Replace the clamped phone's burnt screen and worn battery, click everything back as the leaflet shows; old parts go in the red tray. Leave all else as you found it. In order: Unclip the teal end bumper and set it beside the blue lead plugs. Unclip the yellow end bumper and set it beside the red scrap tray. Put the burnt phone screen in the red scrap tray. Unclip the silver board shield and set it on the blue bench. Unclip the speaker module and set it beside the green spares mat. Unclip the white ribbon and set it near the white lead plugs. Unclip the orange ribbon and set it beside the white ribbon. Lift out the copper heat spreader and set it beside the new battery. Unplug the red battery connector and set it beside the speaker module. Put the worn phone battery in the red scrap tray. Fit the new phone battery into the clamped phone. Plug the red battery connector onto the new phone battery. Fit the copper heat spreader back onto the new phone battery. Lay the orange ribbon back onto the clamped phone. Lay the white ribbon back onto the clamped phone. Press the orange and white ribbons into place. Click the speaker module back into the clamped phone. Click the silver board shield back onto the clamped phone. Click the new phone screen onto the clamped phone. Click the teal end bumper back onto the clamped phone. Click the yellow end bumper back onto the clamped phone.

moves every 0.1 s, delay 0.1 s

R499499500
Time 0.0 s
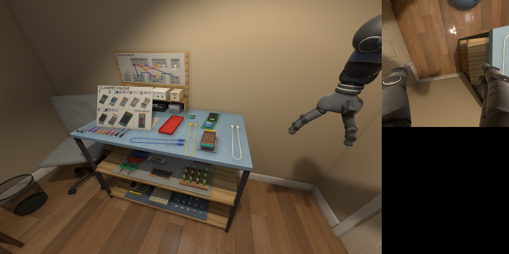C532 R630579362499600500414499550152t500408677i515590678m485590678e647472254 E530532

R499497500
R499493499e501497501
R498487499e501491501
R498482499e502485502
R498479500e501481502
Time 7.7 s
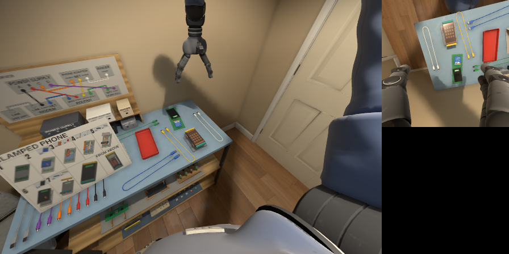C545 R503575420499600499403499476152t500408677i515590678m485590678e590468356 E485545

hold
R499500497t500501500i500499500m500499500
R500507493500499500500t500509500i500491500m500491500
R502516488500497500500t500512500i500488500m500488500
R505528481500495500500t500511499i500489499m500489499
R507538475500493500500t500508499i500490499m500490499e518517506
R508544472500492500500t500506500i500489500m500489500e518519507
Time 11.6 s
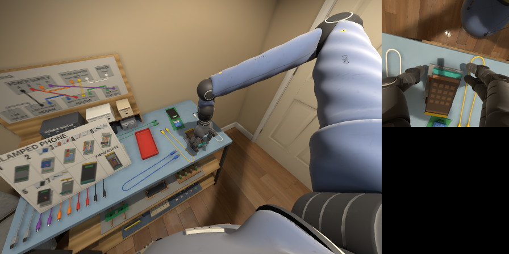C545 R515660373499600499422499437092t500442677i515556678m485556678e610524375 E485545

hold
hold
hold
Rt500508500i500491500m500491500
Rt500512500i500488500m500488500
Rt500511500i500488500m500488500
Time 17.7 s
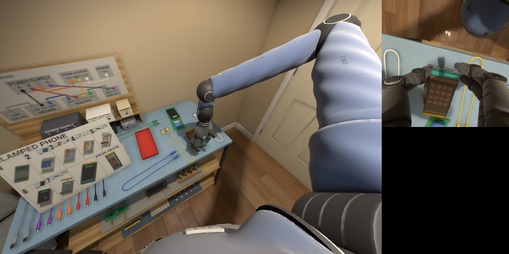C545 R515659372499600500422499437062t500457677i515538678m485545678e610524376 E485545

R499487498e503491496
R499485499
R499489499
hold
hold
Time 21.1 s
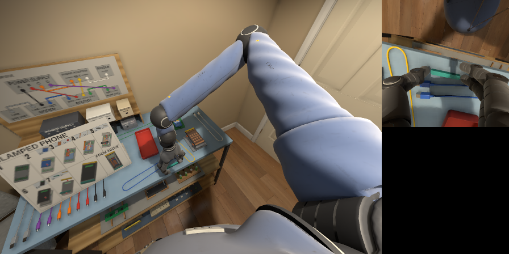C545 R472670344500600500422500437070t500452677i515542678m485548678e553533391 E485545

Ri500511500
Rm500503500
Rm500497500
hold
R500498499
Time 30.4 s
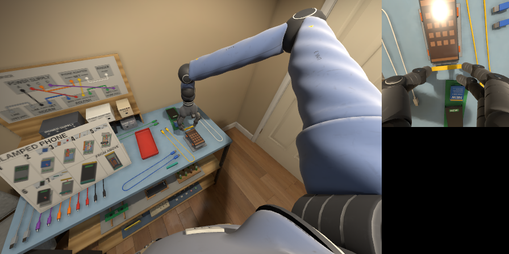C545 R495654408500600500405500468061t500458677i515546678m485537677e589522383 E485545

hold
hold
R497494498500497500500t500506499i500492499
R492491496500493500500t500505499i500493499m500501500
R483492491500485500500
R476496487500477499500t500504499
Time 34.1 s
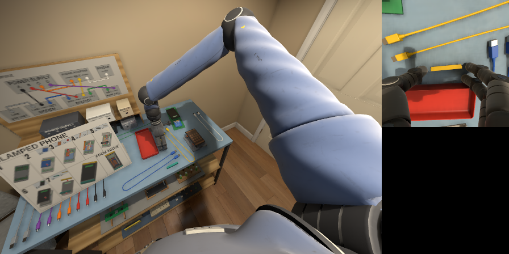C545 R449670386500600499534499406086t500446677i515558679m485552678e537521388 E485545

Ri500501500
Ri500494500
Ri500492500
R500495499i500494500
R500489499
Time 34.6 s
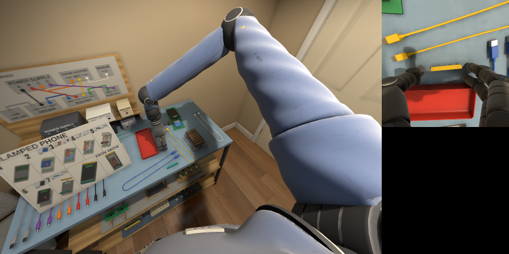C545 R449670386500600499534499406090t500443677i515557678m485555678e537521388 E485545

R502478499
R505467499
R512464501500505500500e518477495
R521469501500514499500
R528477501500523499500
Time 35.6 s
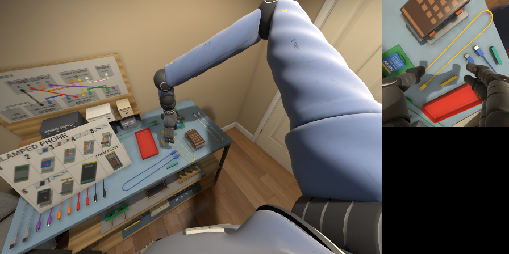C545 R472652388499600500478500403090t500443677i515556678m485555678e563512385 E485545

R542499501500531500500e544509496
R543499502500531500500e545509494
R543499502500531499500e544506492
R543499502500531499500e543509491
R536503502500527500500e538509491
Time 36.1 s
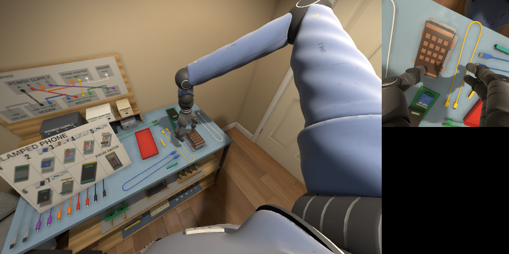C545 R494652389500600500429500430090t500443677i515556678m485555678e587515382 E485545

R527510501500520500500e527512495
R516515500500512499500
R507514499500505499500
R501512499
R500510498
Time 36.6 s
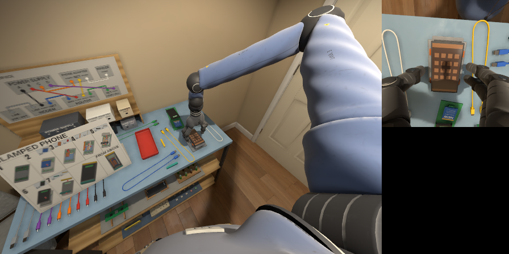C545 R505658389500600500413500451090t500443677i515556678m485555678e598520380 E485545

R499507499
R499503499
hold
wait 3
Rt500507500i500492500m500491500
Rt500510500i500488500m500488500
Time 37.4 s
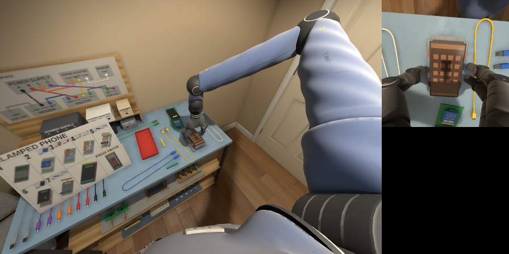C545 R505661390500600500413500451090t500443677i515556678m485555678e598523380 E485545

Rt500511500i500488500m500488500
Rt500502500i500498500m500498500
Rt500509499i500493499m500493499
Rt500519496i500485497m500485497
Rt500527493i500479496m500478496
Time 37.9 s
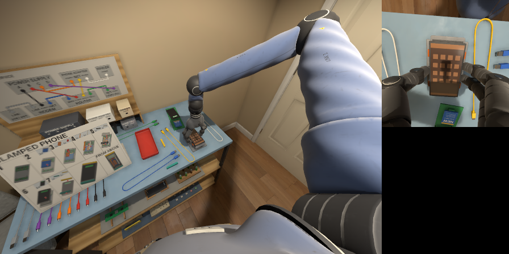C545 R505661389500600500413500451069t500454677i515546678m485545678e598523380 E485545

Rt500525494
Rt500528493i500476495m500475495
Rt500526494i500477496m500476496
Rt500525494
Ri500478496m500477496
R500497499t500524494i500479496m500478496
R500495499t500524495i500479497
R500493499t500523495i500480497m500479496
R500490499
R499490499
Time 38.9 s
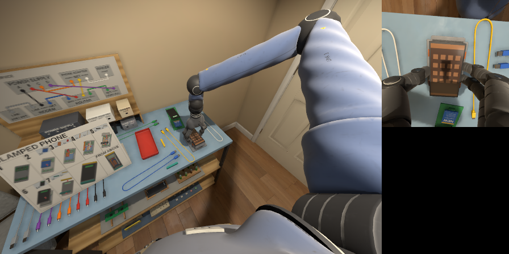C545 R505660389500600500413500451066t500456676i515544678m485544678e598522380 E485545

R499489499
R499490499
hold
R499497499
hold
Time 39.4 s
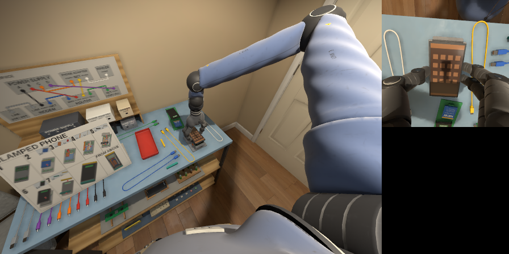C545 R505656390500600500413500451066t500456676i515544678m485544678e599520379 E485545

hold
R496490498e498495499
R490483497500501500500e494490499
R474484496e479491504
R458490496e463496510
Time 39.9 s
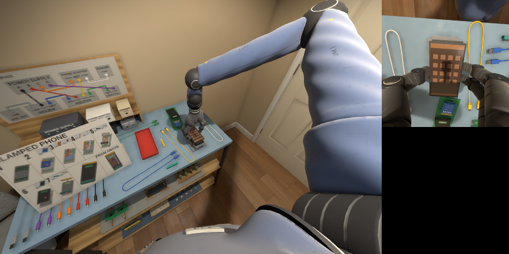C545 R502652389500600500413500451066t500456676i515544678m485544678e597517379 E485545

R447496495500501500500e452499513
R445498494
R445499494
R446499494500501500500
R445498493e449503507
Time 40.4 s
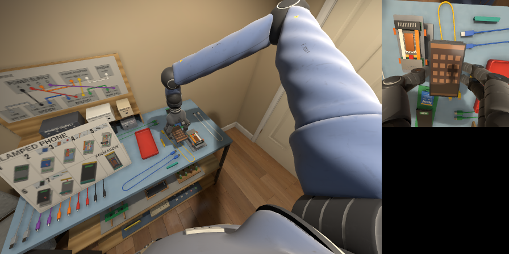C545 R476651387500600500412500452066t500456676i515544678m485544678e574516385 E485545

R445498494501501501500e451504505
R445498494501501501500e451505503
R446500493e451507501
R445499494e451506499
R446499494500501501500e452508498
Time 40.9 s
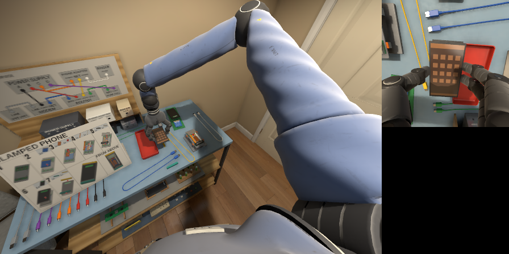C545 R448651385501600500411500454066t500456676i515544678m485544678e547517387 E485545

R448500494e452508496
R452504494501501500500
R467511496
R484515497
R496510499
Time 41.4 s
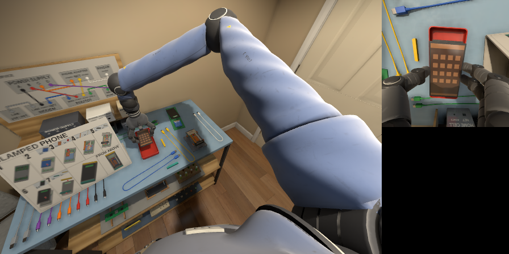C545 R426654384501600500411501455066t500456676i515544678m485544678e523522386 E485545

R499503499
hold
R500499498500500501500
hold
hold
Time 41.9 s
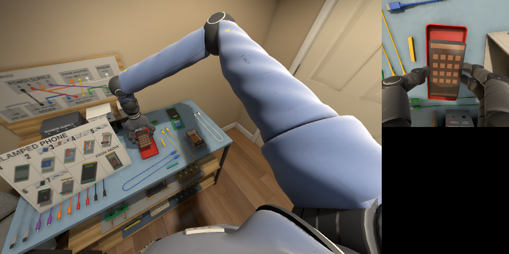C545 R425656384500600500411500455066t500456676i515544678m485544678e522524386 E485545

R496501505
R493503512
R489506520
R488508524
R490509520e486507498
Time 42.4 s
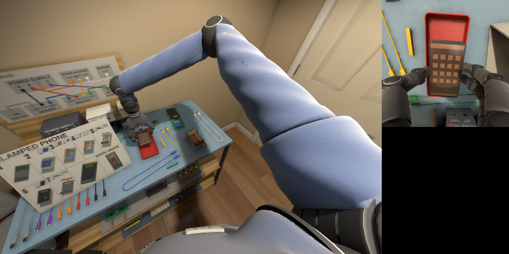C545 R422659390500600500411500455066t500456676i515544678m485544678e520526386 E485545

R494509511e490507499
R496508504
R499508501
R500505500
hold
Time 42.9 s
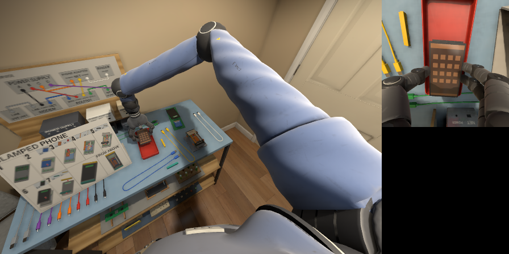C545 R420664395500600500411500455066t500456676i515544678m485544678e517530386 E485545

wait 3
Rt500517497i500485498m500484498
Rt500506499i500495499m500495499
Rt500499500i500501500m500501500
Rt500498500i500502500m500502500
Rt500497500i500503500m500503500
Rt500497500i500504500m500504500
Rt500489500i500511500m500511500
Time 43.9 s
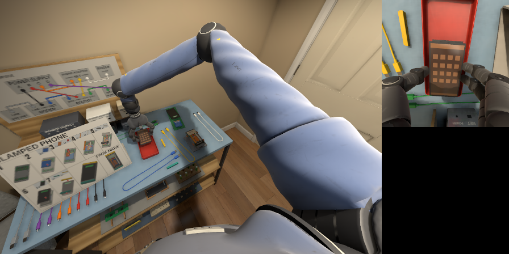C545 R420664395500600500411500455071t500452676i515547678m485546678e517530386 E485545

Ri500509500m500509500
Rt500493500
hold
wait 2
R499498499
R499495499
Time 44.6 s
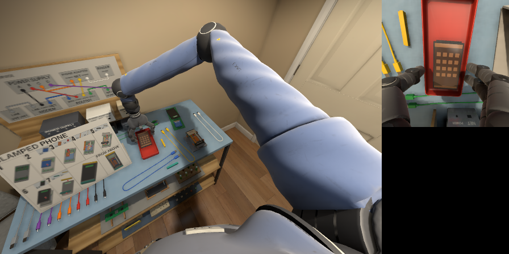C545 R420664395500600500411500455091t500442676i515556678m485556678e517530386 E485545

R500490499
R501483498
R503479498
R512482495
R522488492
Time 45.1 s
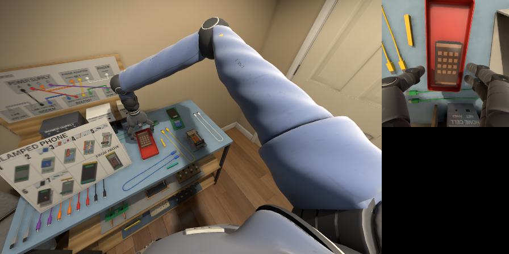C545 R421658395500600500411500455091t500442676i515556678m485556678e519526386 E485545

R524494493e520494503
R518497494
R509499496
hold
hold
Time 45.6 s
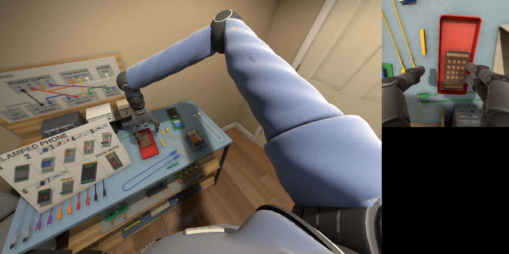C545 R430655392499600500411500455092t500442676i515556678m485556678e528523387 E485545

hold
hold
Rt500495502i500505502m500505502
Rt500488503i500515502m500515502
Rt500474501i500526501m500526501
Rt500472499i500526499m500527499
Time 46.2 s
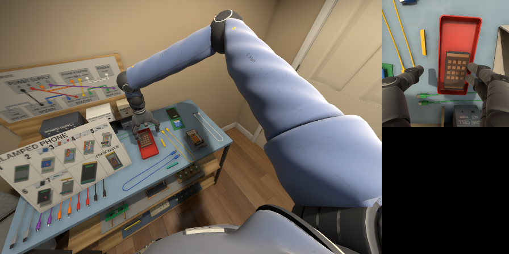C545 R430655392500600500411500455104t500436678i515563680m485563680e528523387 E485545

Rt500483499i500518498
Rt500492498m500508498
Rt500496498
Rt500498499
R501499499t500504500i500496500m500496500
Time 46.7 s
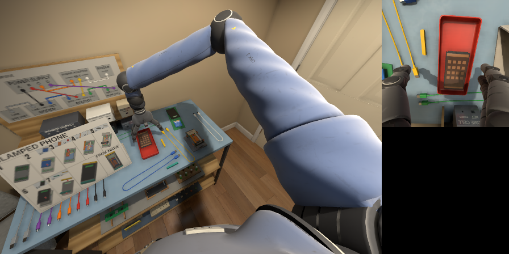C545 R430655392500600500411500455152t500409677i515590678m485590678e528523387 E485545

R506499500500496500500t500513500i500488500m500488500
R514499501500490500500i500489500m500488500
R526499503499482500500t500510499i500490499m500489499
R535499504499477500500t500507500i500490500m500489500e528489501
R541499505499473500500t500506500i500489500m500488500
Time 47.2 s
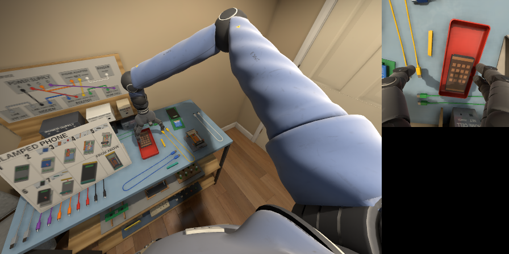C545 R436655393500600499418499443132t500422677i515577678m485576678e533521387 E485545

R543499504498471500500t500506500i500489500m500488500
R545499505498470499500t500506500i500489500m500488500
R545500505498470499500t500507500i500489500m500488500e532488498
R544500505498471500500t500508500i500489500m500488500e531487496
R544499505499471500500t500509500i500489500m500488499e532490496
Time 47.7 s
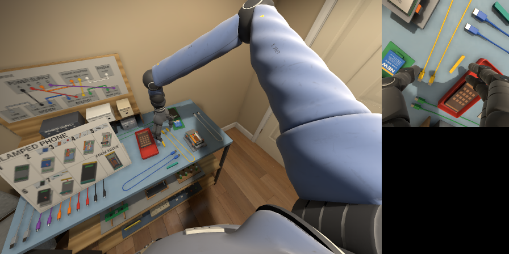C545 R458656395500600497457497410104t500432677i515560678m485558678e551514386 E485545

R545500505499470500500t500509500i500488497m500488493e540504499
R545499505498470499500t500509500i500488492m500488488e540508500
R545500505498471499500t500509499i500488486m500487484e540511499
R543499505499471499500t500509499i500488485m500489489e540511498
R541500503499472500500t500511492i500489490m500491494e538510496
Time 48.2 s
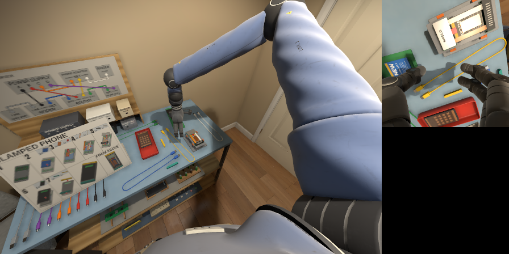C545 R482656398502600495510494401070t500446677i515540670m485536666e571513385 E485545

R538500504498474499500t500512488i500491496m500498499e536514497
R528502503499481499500t500513484i500497499m500497500e525513498
R517504501499488499500t500512489i500497500
R506503499t500509495
R501500499t500503501i500499500
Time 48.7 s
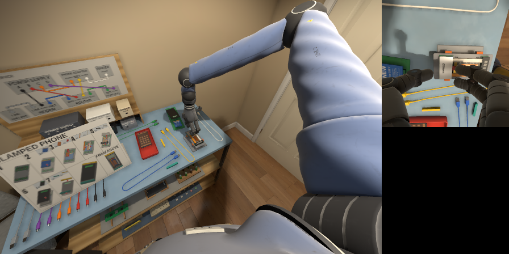C545 R498657400503600493547493412040t500466660i515528660m485528660e586518383 E485545

Rt500498503i500496498m500495498
Rt500494501i500499500m500499500
R500500499t500504498i500499500m500499500
R498505499501499500500t500505498i500502501m500502501
R497511499
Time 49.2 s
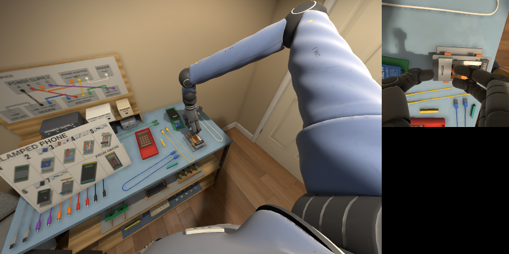C545 R499658400504600493548492413036t500467660i515526660m485526660e586518383 E485545

R497512499i500501500
R499510499
R499505499
hold
R499499499
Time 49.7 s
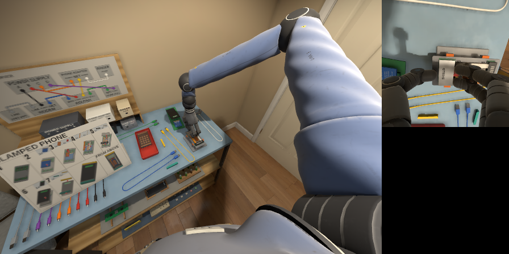C545 R499663400504600494549493413033t500471659i515527660m485527660e585522384 E485545

hold
Rt500504500i500496500m500496500
Rt500505500i500495500m500495500
Rt500505500i500495500m500495500
Rt500503500i500501500m500501500
Rt500499500i500501500m500501500
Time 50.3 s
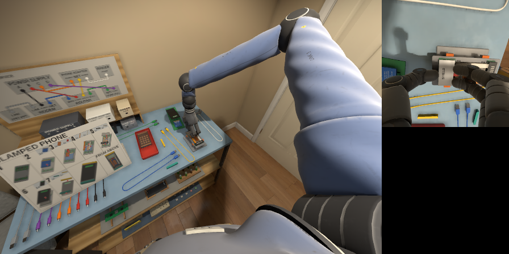C545 R499663400504600494549493413026t500476659i515524660m485524660e585522384 E485545

Rt500499499i500498499m500498499
Rt500500498i500496499m500496499
hold
Rt500501499
hold
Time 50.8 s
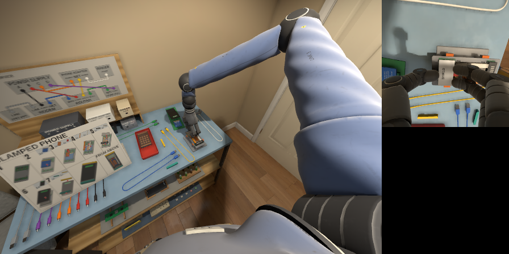C545 R499663400504600494549493413025t500476657i515524660m485524660e585522384 E485545

hold
R499498500
R499496500
R499495500t500501500i500497499
R499495499m500497499
R499495499t500501500
R499495499i500497499
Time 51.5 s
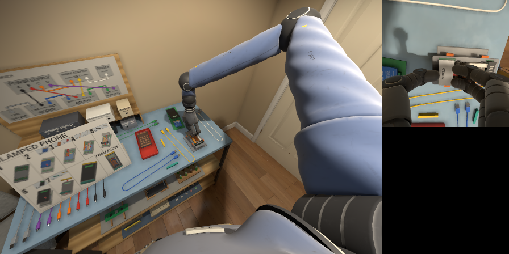C545 R499662400504600494549493413023t500477658i515522660m485523660e585521384 E485545

Rt500502499
hold
Rt500503499
Ri500497499m500497499
hold
R499502499t500499501i500502501m500502501
R499504499t500492503i500511505m500510505
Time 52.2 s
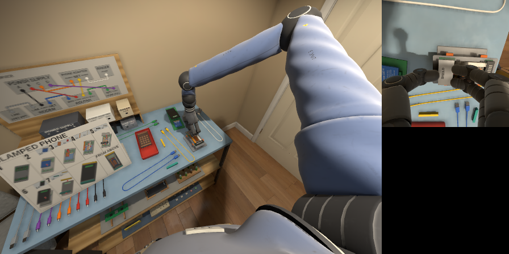C545 R499661400504600494549493413022t500476658i515521659m485521660e586521384 E485545

R500504499t500484506i500516506m500516506
Ri500517506m500515505
Ri500518507m500511503
Rm500509503
Rm500509503
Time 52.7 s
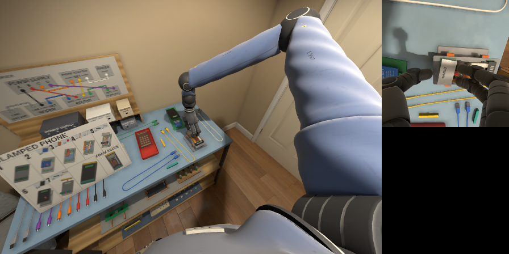C545 R498662400504600494549493413050t500461664i515535665m485534664e585521384 E485545

R500501497i500507502m500509503
R500495497i500507502
R500489497501501500500i500506502m500508503
R500484498501507500500i500501500
R500484498501513500500i500497499m500497499e508495497
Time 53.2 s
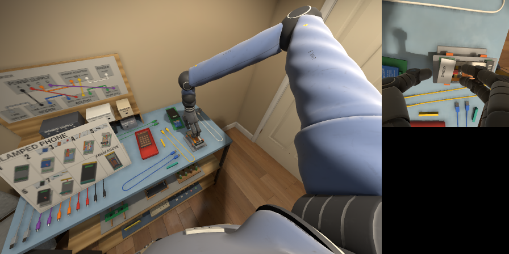C545 R499660400504600494549493413060t500461664i515543667m485543667e586520383 E485545

R500490499501522500500i500496499m500495498e509500498
R500496499501528500500m500495498e510506499
R500499499501531500500e510511500
R499498498502532500500
R499498498502532500500m500499500
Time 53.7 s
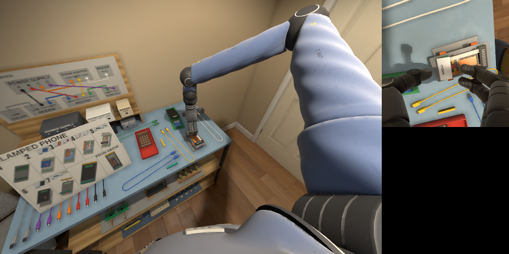C545 R499657400502600494510494401056t500461664i515539666m485540666e590520382 E485545

R500499498501532500500
R500499498501531500500e508510500
R500499498502531500500
R500498498502532500500e507507499
R500499498501532500500
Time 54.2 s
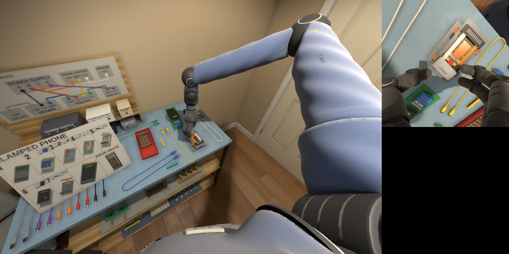C545 R499657400499600497454497411056t500460664i515539666m485539666e594525382 E485545

R500499498501530500500
R500499498501528500500
R499499498501522500500e503504500
R499499499501515500500
R499499499501507500500
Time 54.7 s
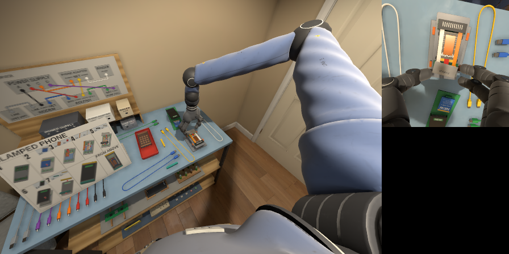C545 R499656399498600499416498446056t500460664i515539666m485539666e597528382 E485545

hold
R500499499500500500500
hold
hold
R499500499500503500500
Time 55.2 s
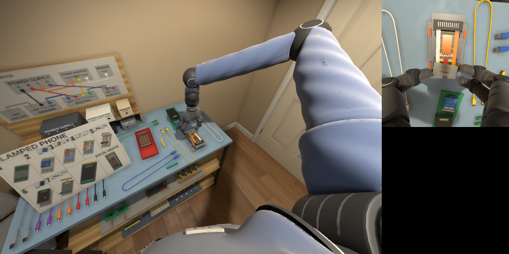C545 R499657399498600499413498451056t500460664i515539666m485539666e597528382 E485545

R499501499500506500500
R499503499500508500500
R499503500500509500500
R500504500500506500500
R500505499500503500500
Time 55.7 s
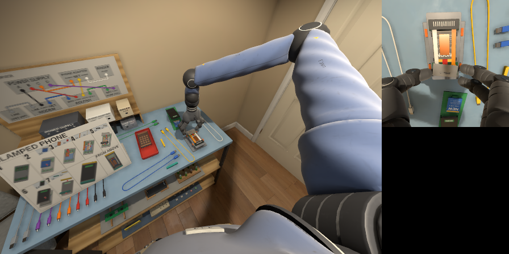C545 R499658400498600499408498461056t500460664i515539666m485539666e597530382 E485545

R499507499
R499507499
R499504499
hold
hold
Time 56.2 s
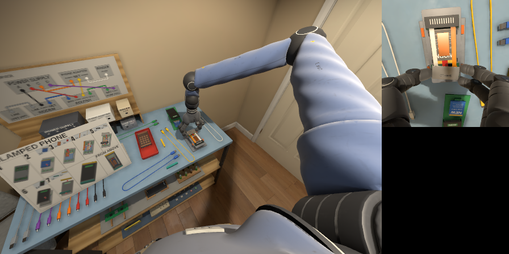C545 R499662400498600499407498463056t500460664i515539666m485539666e597533383 E485545

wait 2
Rt500508494i500491493m500491494
Rt500504499i500498500m500498500
Ri500499501m500498501
Ri500500502m500500502
Rt500501500i500499499m500499499
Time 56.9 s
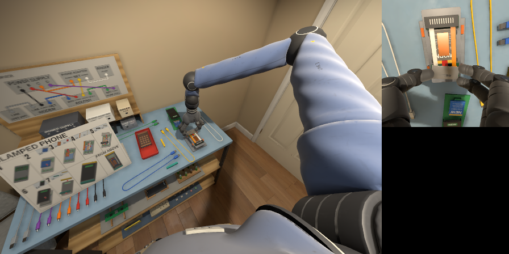C545 R499661400498600499407498463048t500465662i515536665m485535665e597533383 E485545

Rt500501500
Rt500501499i500498499
Ri500498499m500498499
hold
Rt500501499m500499499
hold
R500498499t500502499
Ri500499499
